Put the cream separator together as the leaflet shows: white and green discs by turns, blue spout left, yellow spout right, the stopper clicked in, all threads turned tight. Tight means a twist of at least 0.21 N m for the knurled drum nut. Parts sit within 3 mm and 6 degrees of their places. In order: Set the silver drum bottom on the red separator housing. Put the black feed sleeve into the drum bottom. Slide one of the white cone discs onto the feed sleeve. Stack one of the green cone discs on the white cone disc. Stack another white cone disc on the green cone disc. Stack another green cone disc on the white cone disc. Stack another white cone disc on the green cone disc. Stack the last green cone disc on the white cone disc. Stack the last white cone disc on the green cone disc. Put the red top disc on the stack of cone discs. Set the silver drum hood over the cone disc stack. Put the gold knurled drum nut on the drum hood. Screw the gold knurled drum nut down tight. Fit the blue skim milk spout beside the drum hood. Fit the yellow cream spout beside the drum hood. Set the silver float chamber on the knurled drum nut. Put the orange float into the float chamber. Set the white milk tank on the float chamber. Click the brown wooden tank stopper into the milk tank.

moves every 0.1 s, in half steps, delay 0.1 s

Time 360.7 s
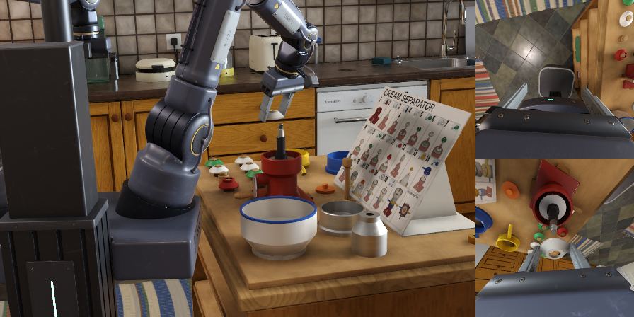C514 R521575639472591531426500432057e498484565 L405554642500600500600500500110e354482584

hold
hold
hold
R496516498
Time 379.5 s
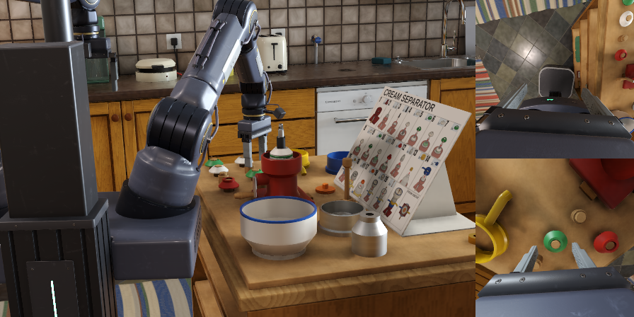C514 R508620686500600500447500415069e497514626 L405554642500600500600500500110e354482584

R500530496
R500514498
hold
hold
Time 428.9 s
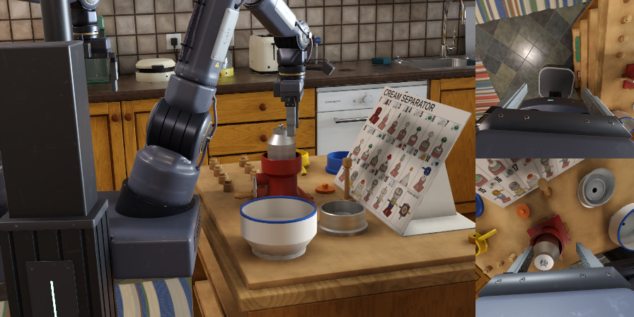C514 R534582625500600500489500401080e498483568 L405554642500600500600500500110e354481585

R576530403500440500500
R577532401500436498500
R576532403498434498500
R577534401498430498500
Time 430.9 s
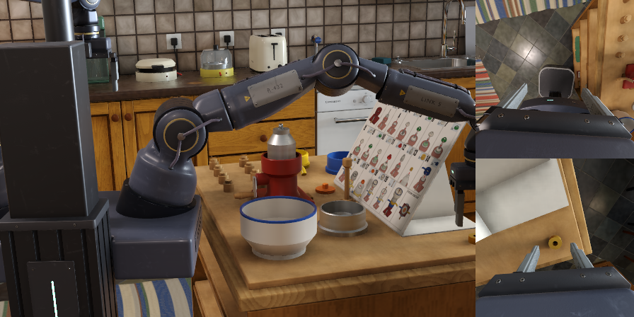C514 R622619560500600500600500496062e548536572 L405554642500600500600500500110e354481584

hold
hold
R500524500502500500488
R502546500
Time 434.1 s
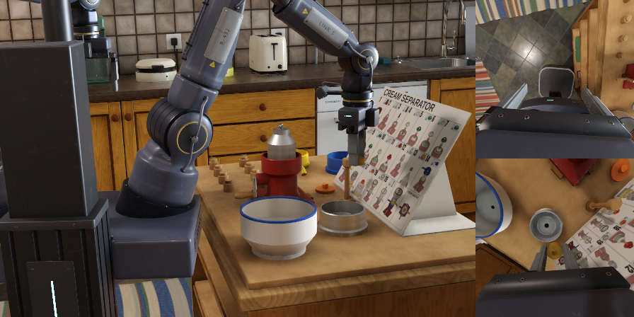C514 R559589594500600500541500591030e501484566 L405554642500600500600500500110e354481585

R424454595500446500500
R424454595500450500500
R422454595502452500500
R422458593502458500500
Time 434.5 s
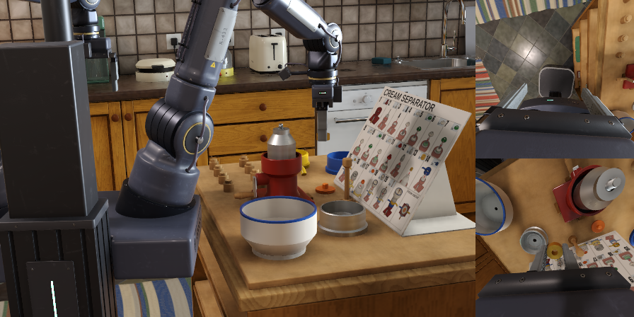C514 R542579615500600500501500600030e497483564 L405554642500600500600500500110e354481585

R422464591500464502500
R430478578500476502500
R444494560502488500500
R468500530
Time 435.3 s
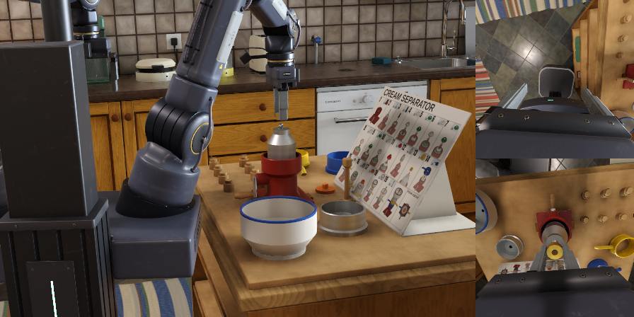C514 R524574636500600500478499598030e500484568 L405554642500600500600500500110e354481584

R498508500
R496516500
R496520498
R498516498
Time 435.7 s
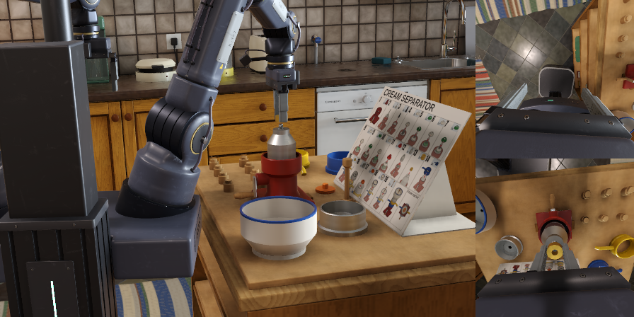C514 R524576636500600500478500597030e500484569 L405554642500600500600500500110e354481584

R498508498
hold
hold
R500498498500546500504
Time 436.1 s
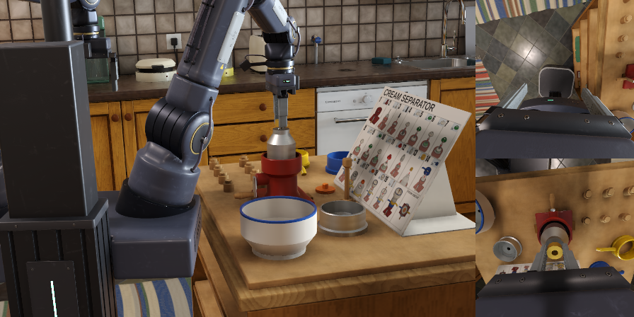C514 R524578636500600500478500598029e501485570 L405554642500600500600500500110e354481584

R500498498500592500500
R498498498500612500500
R498498498498612500500
R498498498498610500500
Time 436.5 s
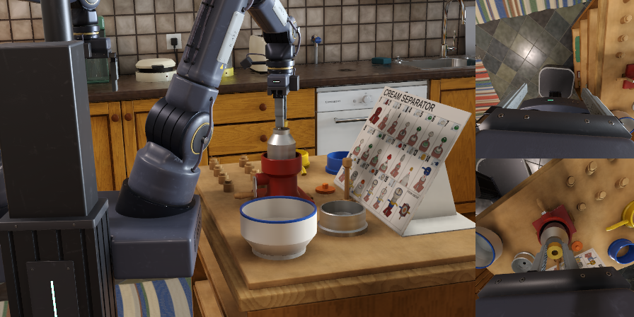C514 R524578636499600500541500591029e500485570 L405554642500600500600500500110e354481584

R498500498500612498500
R498498498500610498500
R498498498500612500500
R500500500500612500500
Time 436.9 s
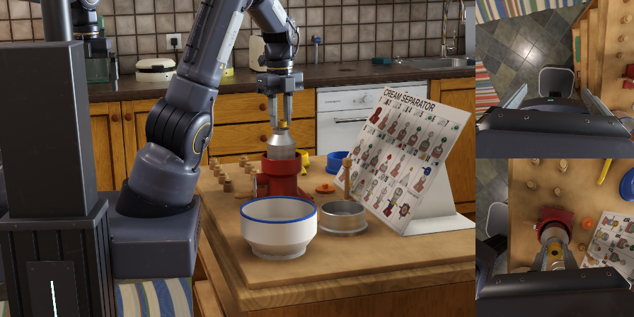C514 R524578636500600500595500531029e500484570 L405554642500600500600500500110e354481584

R498500498500612500500
R498500498500610500500
R498500498500610500500
R498500498500610500500
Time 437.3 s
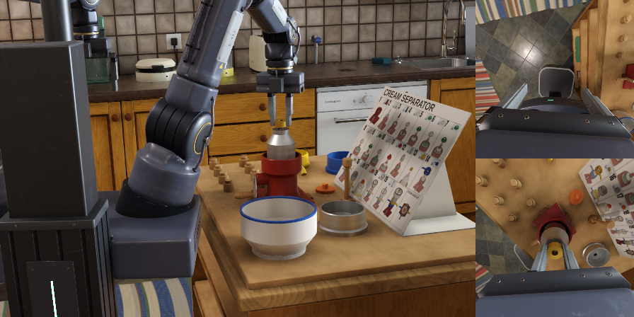C514 R524578636499600500587500451029e500484571 L405554642500600500600500500110e354481584

R498500498500612498500
R498500498500614498500
R498500498500614500500
R498500498500612500500
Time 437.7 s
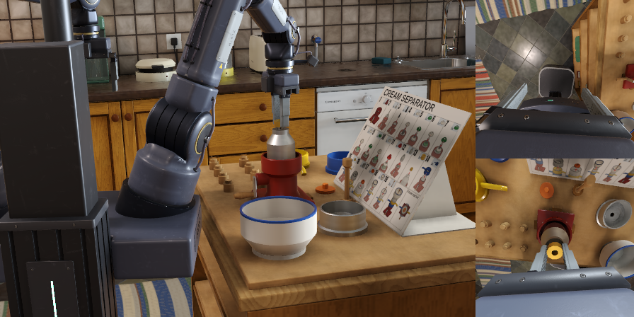C514 R524578636500600500521500402029e500484571 L405554642500600500600500500110e354481585

R498500498500612500500
R498500498500612498500
R498500498500612498500
R498500498500610500500
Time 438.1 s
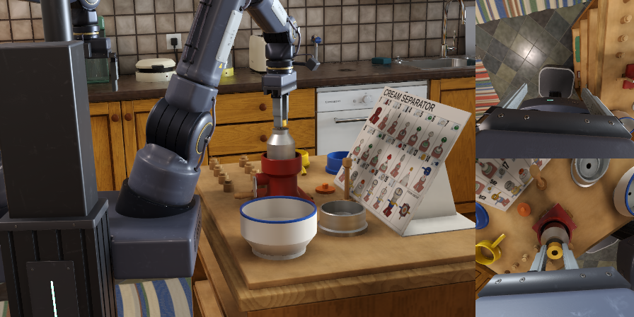C514 R524578636500600500441500419029e499484571 L405554642500600500600500500110e354481585

R498500498500610500500
R498500498498614500500
R498502498498606500512
R500502498500568498500
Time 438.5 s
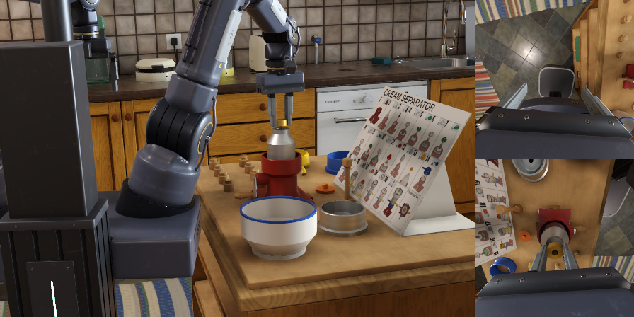C514 R524578636499600500402499478029e499484571 L405554642500600500600500500110e354481585

hold
R498500498500504500500
hold
hold
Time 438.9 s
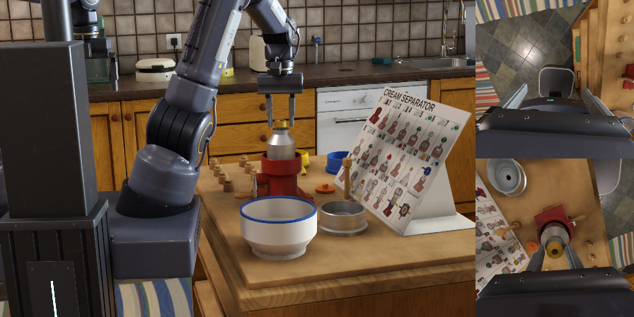C514 R524579636500600500400500508041e499484571 L405554642500600500600500500110e354481584

R500496498500450500500
R500496498500402500500
R498498498500382500500
R498498498502382500500
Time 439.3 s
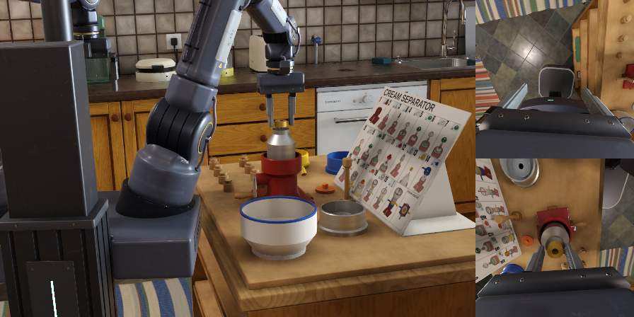C514 R524579636500600499404500473041e499484571 L405554642500600500600500500110e354481584

R498498498502384500500
R498498498500384500500
R498498498500384500500
R498498498500382500500
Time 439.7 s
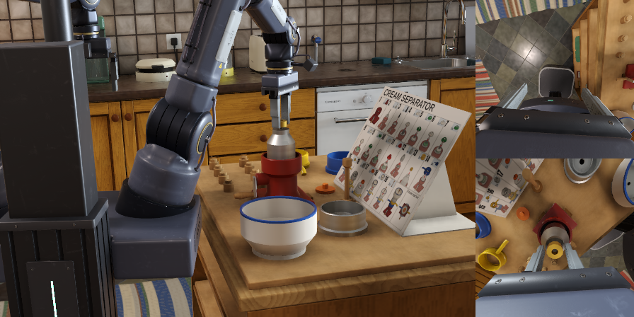C514 R524578636500600500469500405041e499484571 L405554642500600500600500500110e354481584

R498498498500384500500
R498498498500384500500
R498498498500382500500
R498498498500384500500
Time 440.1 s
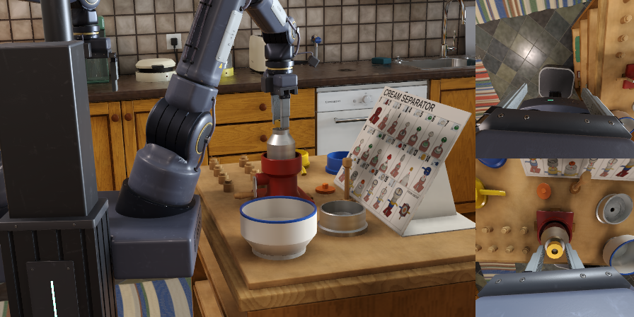C514 R524578636500600500544500410041e499484571 L405554642500600500600500500110e354481584

R498498500500384500500
R500498500500382500500
R500498498500382500500
R498498498500380500500
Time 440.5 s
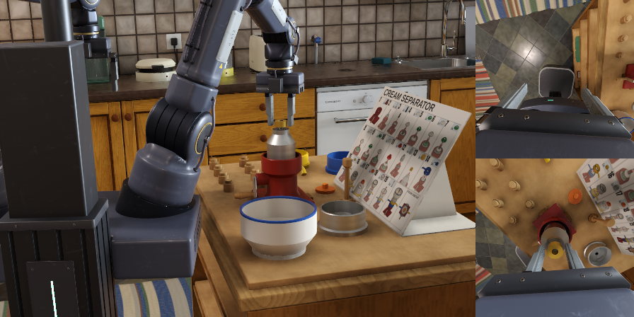C514 R524578636500600500599500487041e500484571 L405554642500600500600500500110e354481584

R498498498500384500500
R498498498500382500500
R498498498500382500500
R498498498500384500500
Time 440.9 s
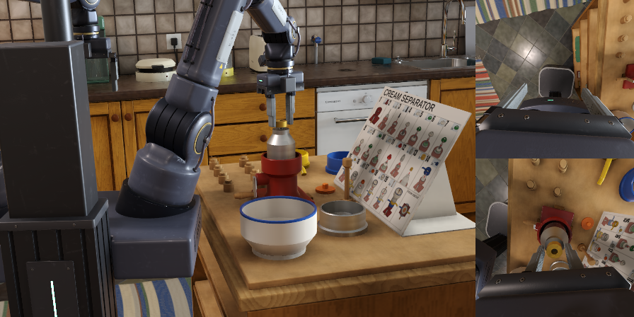C514 R524578636500600500573500568041e500484570 L405554642500600500600500500110e354481584

R498498498500382500500
R498498498500382500500
R498498498500384500500
R498498498500382502500
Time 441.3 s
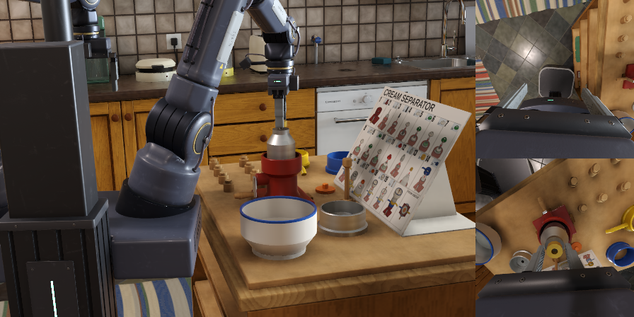C514 R524578636500600500506500600041e500484570 L405554642500600500600500500110e354481584

R498498498500382502500
R498498498502392500483
R498498498502430500500
R498498498500474500500
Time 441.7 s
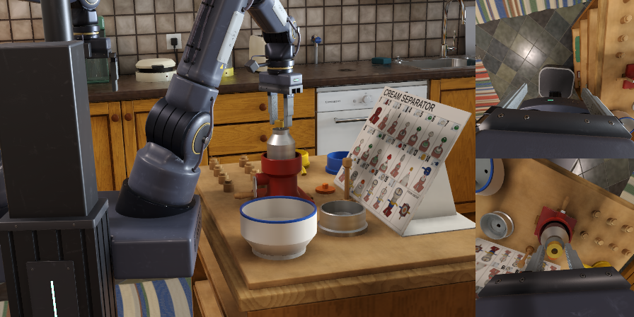C514 R524578636500600500429500570041e500485570 L405554642500600500600500500110e354481584

hold
hold
hold
R500500498500508500500
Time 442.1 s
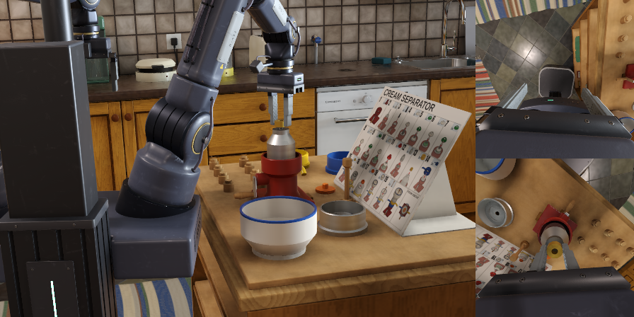C514 R524578636500600500421500561031e500485570 L405554642500600500600500500110e354481584

R500500498500548500490
R498500498500594498500
R498500498500614498500
R500500498500620500500
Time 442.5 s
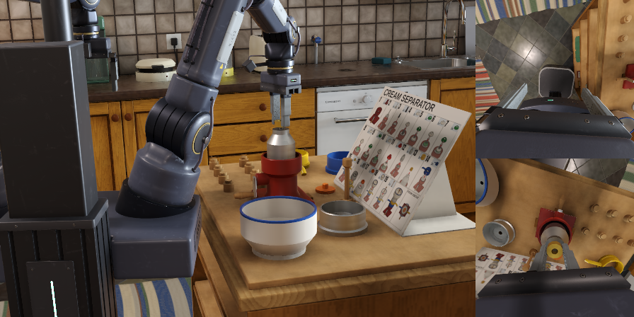C514 R524578636500600500466500594030e500484570 L405554642500600500600500500110e354481585

R500500498500620500500
R498500498498620500500
R498500498498618498504
R498500498498618500500
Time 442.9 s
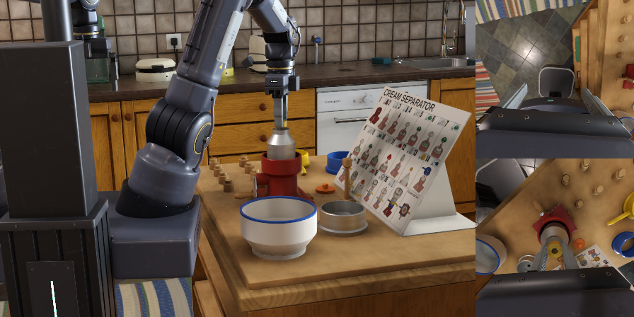C514 R524578636500600500552500585029e500484570 L405554642500600500600500500110e354481585

R498500498500616500500
R498500498500618500500
R498500498500618500500
R498500498498620500500
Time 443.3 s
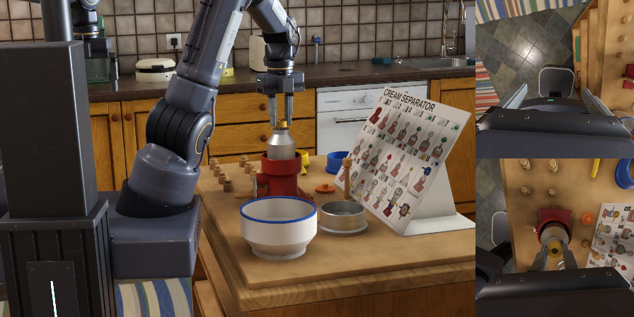C514 R524578636500600500599500515029e499484570 L405554642500600500600500500110e354481585

R498500498498618500500
R498500498500618500500
R498500498500616500500
R498500498500620500500e506502499
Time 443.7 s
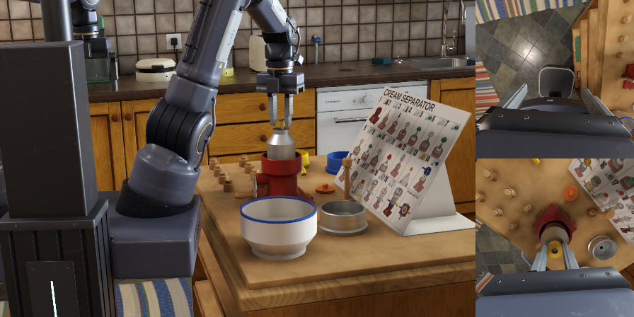C514 R524578636500600500582500442029e499484571 L405554642500600500600500500110e354481585

R498500498500620500500
R498500498500620500500
R498500498500620500500
R498500498500616500500
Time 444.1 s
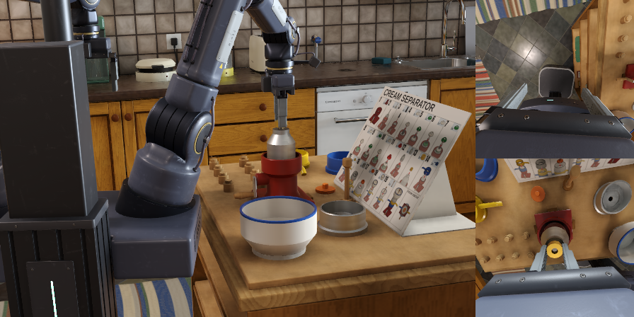C514 R524578636500600500506500400029e500484571 L405554642500600500600500500110e354481585

R498500498500618500500
R498500498500618500500
R498500498500618500500
R498500498500616500500
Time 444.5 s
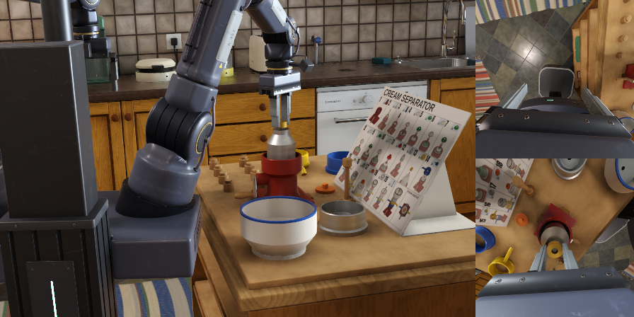C514 R524579636500600500421500439029e499484571 L405554642500600500600500500110e354481585

R498498498500620500500
R498498498500608500512
R498498498500570500500
R498498498500526500500
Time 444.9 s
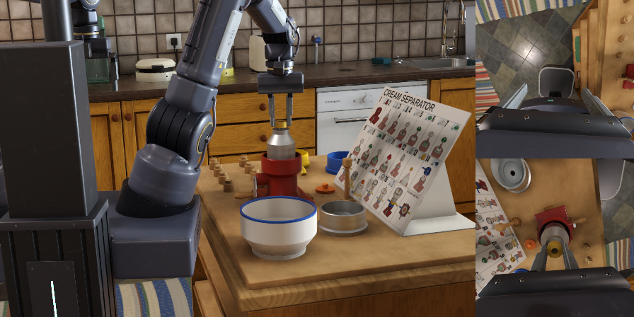C514 R524579636500600500400500509029e499484571 L405554642500600500600500500110e354481584

hold
hold
hold
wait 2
R498498498500450500500
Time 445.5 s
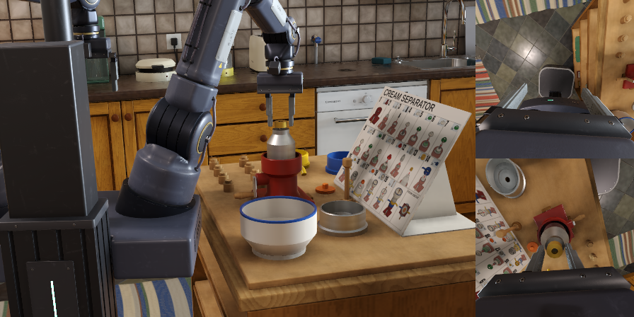C514 R524579636500600500401500510041e499484571 L405554642500600500600500500110e354481584

R498498498500402500500
R500500498500382500500
R500500498500382500500
R498498498500384502500
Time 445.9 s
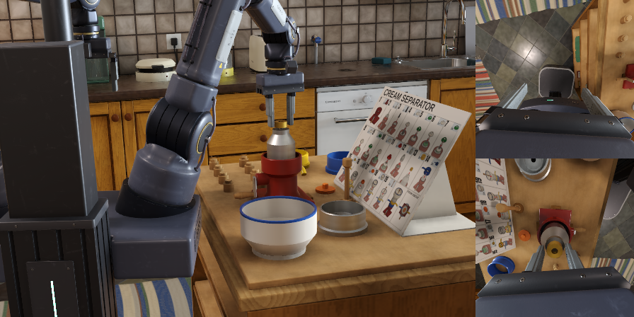C514 R524579636500600500416500445041e499484571 L405554642500600500600500500110e354481585

R498498498502382502500
R498498498502384500500
R498498498500384500500
R498498500500382500500
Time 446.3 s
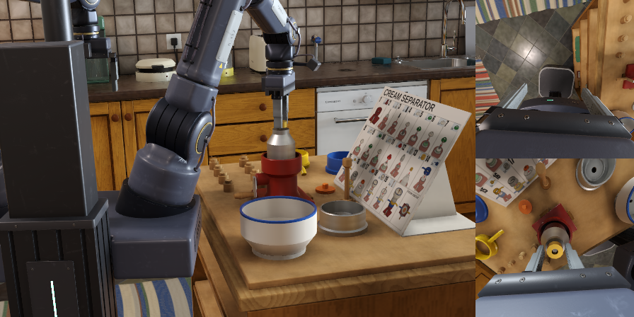C514 R524579636500600500489500401041e500484571 L405554642500600500600500500110e354481585

R498498500500382500500
R498498498500380500500
R499498496500384500500
R498498498500382500500
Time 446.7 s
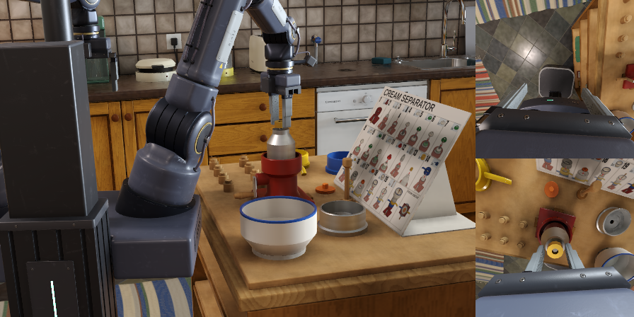C514 R524579636500600500569500428041e500484571 L405554642500600500600500500110e354481585

R498498498500380500500
R498498498500382502500
R498498498500382502500
R500500500502382500500
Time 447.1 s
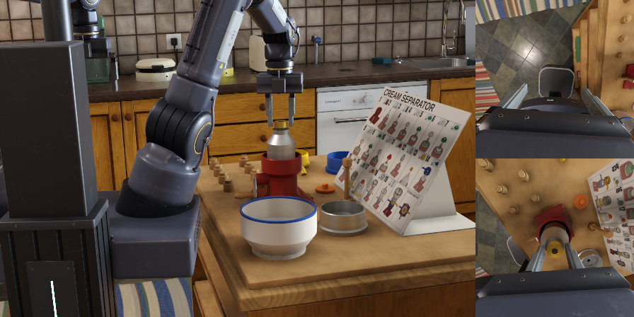C514 R524578636499600499600501507041e500484571 L405554642500600500600500500110e354481585

R500500498502382500500
R498498498500380500500
R498498498500380500500
R498498498500380500500
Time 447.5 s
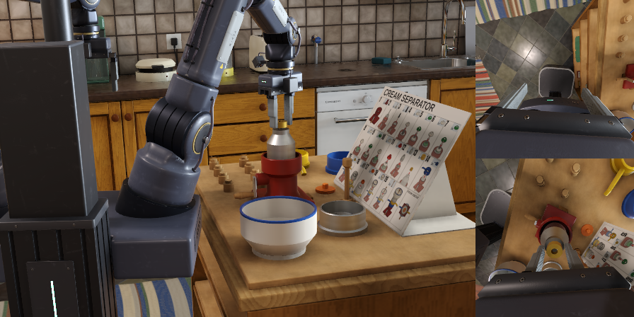C514 R524579636499600500566501575041e500484571 L405554642500600500600500500110e354481585

R498498498502380500500
R498498498502382500500
R498498498500384500500
R498498498500380500500
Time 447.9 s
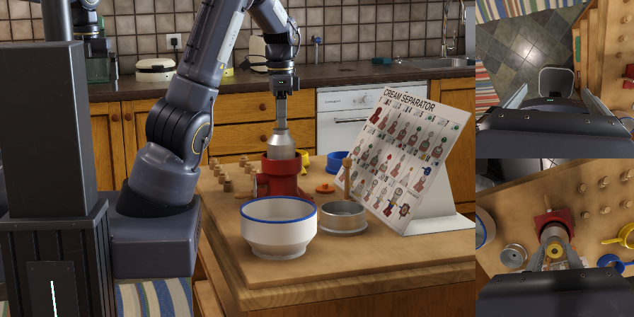C514 R524579636499600500474500596041e501485570 L405554642500600500600500500110e354481585

R498498498500390500483
R498498498500430500500
hold
R500498500502496500500
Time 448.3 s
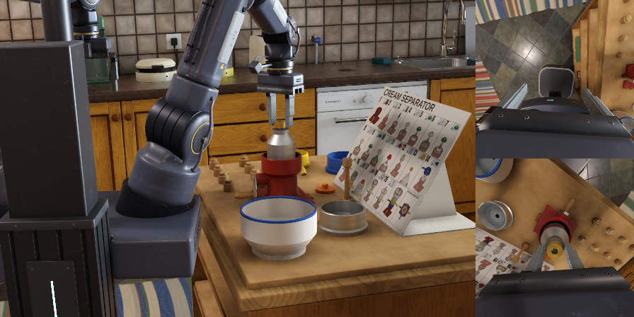C514 R524579636500600499421500561041e501485570 L405554642500600500600500500110e354481585

hold
hold
R498498498500508500500
R498498498500550500500
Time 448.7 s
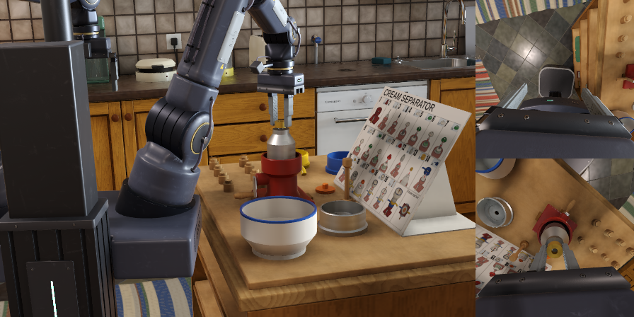C514 R524579636499600500421500562031e501485570 L405554642500600500600500500110e354481585

R498498498500594500490
R498498498500614498500
R498498498500616498500
R498498498500618500500
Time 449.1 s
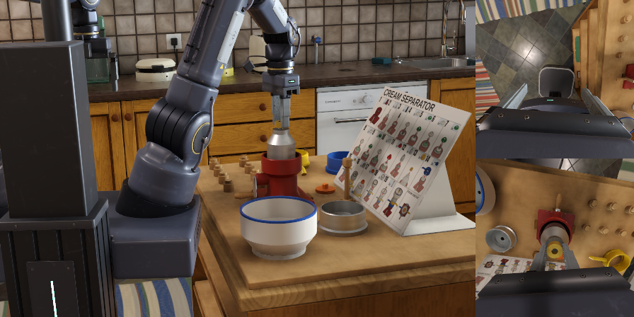C514 R524579636500600500477500597031e500484570 L405554642500600500600500500110e354481585

R498498498500620500500
R498498498498618500500
R498498498500618500500
R498498498500618500500
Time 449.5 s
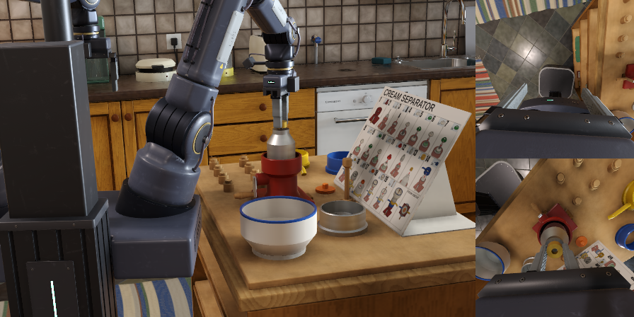C514 R524579636500600500561500580031e500484570 L405554642500600500600500500110e354481585

R498498498498618500500
R498498498498620500500
R498498498500618500500
R498498498500616500500
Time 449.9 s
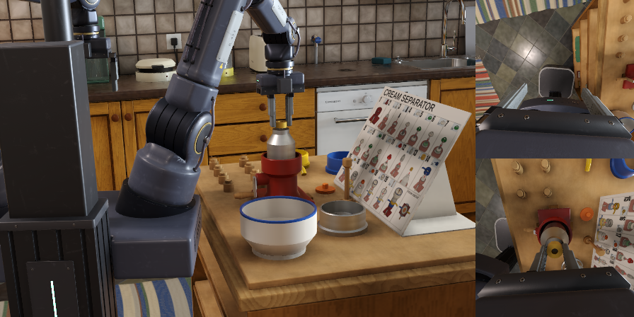C514 R524579636500600500599500514031e500484571 L405554642500600500600500500110e354481584

R498498498500618500500
R498498498500618500500
R498498498500620500500
R498498498500618500500
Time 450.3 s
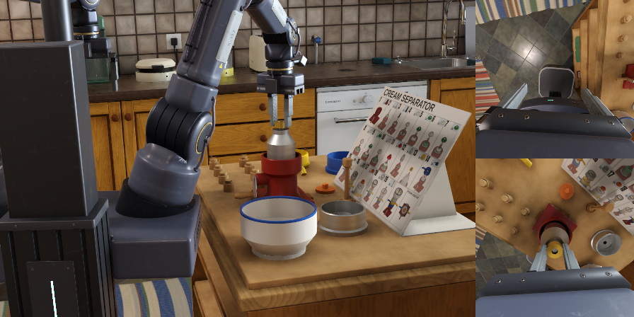C514 R524579636500600500574500433031e499484571 L405554642500600500600500500110e354481584

R498498498500618500500
R498498498500618500500
R498498498498620500500
R498498498498618500500
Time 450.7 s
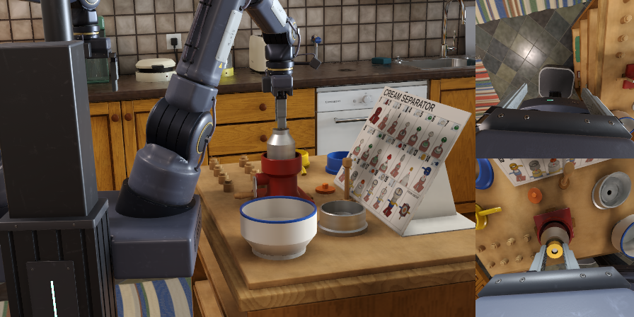C514 R524579636499600500485500401031e499484571 L405554642500600500600500500110e354481584

R498498498500620500500
R498498498500620500500
R498498498498620500500
R498498498498616500500
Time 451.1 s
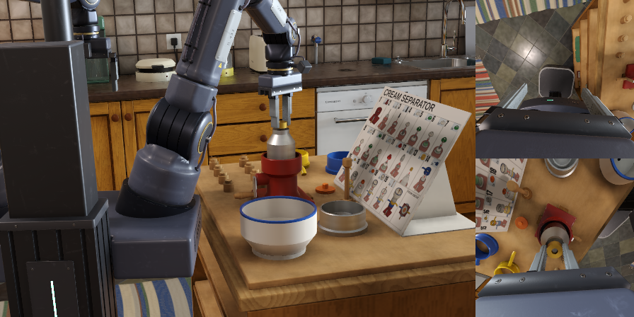C514 R524579636499600500414500449031e499484571 L405554642500600500600500500110e354481584

R498498498498610500511
R498498498500570500500
R498498498500524500500
hold
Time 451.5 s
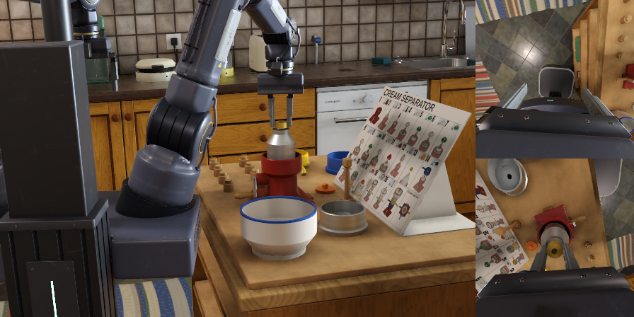C514 R524579636500600500400500508031e498484572 L405554642500600500600500500110e354481584

hold
hold
hold
hold
R498498498500452500500
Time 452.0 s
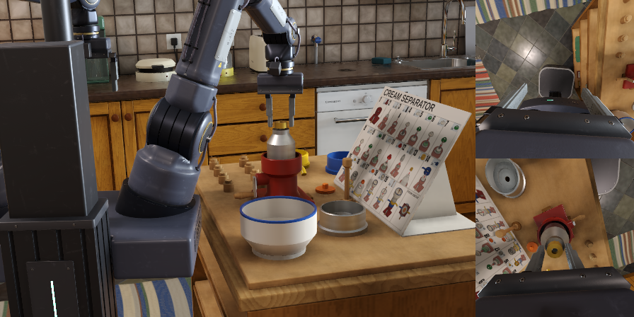C514 R524579636499600500401499510042e498484572 L405554642500600500600500500110e354481585

R498498498500402500500
R498498498500382500500
R498498498502386500500
R498498498502382500500
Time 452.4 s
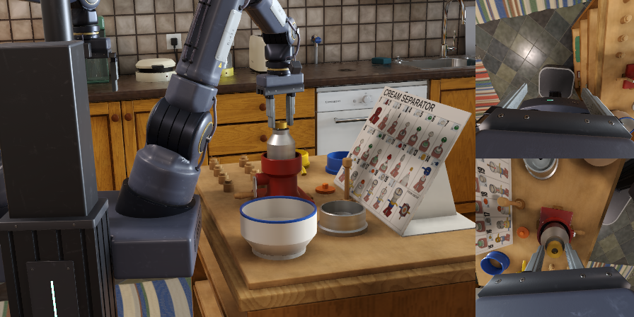C514 R524579636500600499416500445042e499484572 L405554642500600500600500500110e354481585

R498498500500382500500e508504497
R500498500500380500500
R500500498500382500500
R498498498500382500500
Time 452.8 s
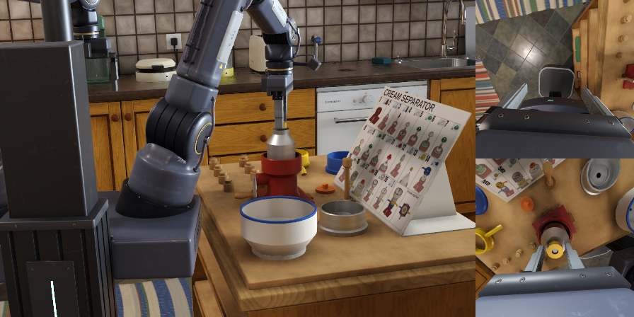C514 R524579636500600500500500400042e500484571 L405554642500600500600500500110e354482584

R498498498500382500500
R498498498500382502500
R498498498500384502500
R498498498500382500500
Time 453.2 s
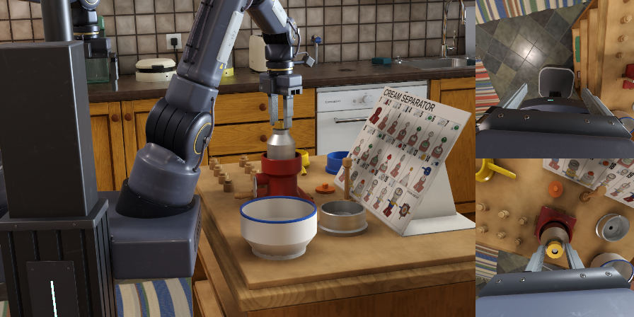C514 R524579636499600500577500436042e500485571 L405554642500600500600500500110e354482584

R498498498500384500500
R498498498500382500500
R498498498502382500500
R498500498502384500500
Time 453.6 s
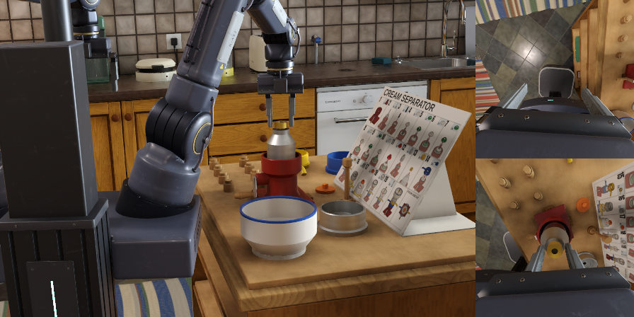C514 R524579636500600500598500518042e500485570 L405554642500600500600500500110e354482584

R498498498500384500500
R498498498500382500500
R500498498500382500500
R500498498500384500500
